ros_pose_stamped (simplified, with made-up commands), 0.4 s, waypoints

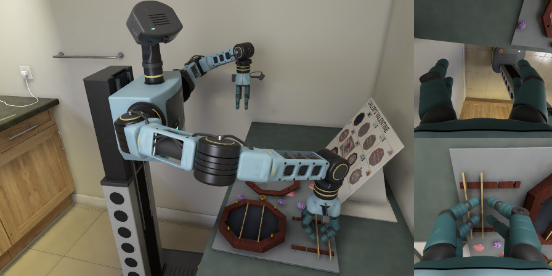R 575 -231 46, -1 0 -100, -99 10 1, 11, tips 19 -14 131, 19 14 131, -19 14 131, -19 -14 131. L 319 360 221, 0 0 -100, 0 -100 0, 112, tips 19 66 131, 19 -66 131, -19 -66 131, -19 66 131. Base. Camera 403 -894 662, -18 88 -44, 98 18 -4
right_pose: {position: {x: 0.5749, y: -0.2311, z: 0.0459}, orientation: {x: 0.670, y: -0.742, z: -0.003, w: 0.001}}
right_gripper: {position: 0.0114}
right_thumb: {thumb_x: 0.0186, thumb_y: -0.0138, thumb_z: 0.1310}
right_index: {index_x: 0.0186, index_y: 0.0138, index_z: 0.1310}
right_middle: {middle_x: -0.0186, middle_y: 0.0135, middle_z: 0.1308}
right_ring: {ring_x: -0.0186, ring_y: -0.0140, ring_z: 0.1314}
left_pose: {position: {x: 0.3190, y: 0.3604, z: 0.2213}, orientation: {x: -1.000, y: 0.000, z: 0.001, w: 0.000}}
left_gripper: {position: 0.1117}
left_thumb: {thumb_x: 0.0186, thumb_y: 0.0661, thumb_z: 0.1310}
left_index: {index_x: 0.0186, index_y: -0.0661, index_z: 0.1311}
left_middle: {middle_x: -0.0186, middle_y: -0.0661, middle_z: 0.1310}
left_ring: {ring_x: -0.0186, ring_y: 0.0661, ring_z: 0.1310}
base: {forward: 0.0000, left: 0.0000, turn_left: 0.000}

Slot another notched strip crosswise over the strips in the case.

right_pose: {position: {x: 0.5756, y: -0.2323, z: 0.0259}, orientation: {x: 0.671, y: -0.742, z: -0.001, w: 0.000}}
right_gripper: {position: 0.0116}
right_thumb: {thumb_x: 0.0186, thumb_y: -0.0132, thumb_z: 0.1313}
right_index: {index_x: 0.0186, index_y: 0.0139, index_z: 0.1310}
right_middle: {middle_x: -0.0186, middle_y: 0.0136, middle_z: 0.1308}
right_ring: {ring_x: -0.0186, ring_y: -0.0135, ring_z: 0.1314}
base: {forward: 0.0000, left: 0.0001, turn_left: 0.000}
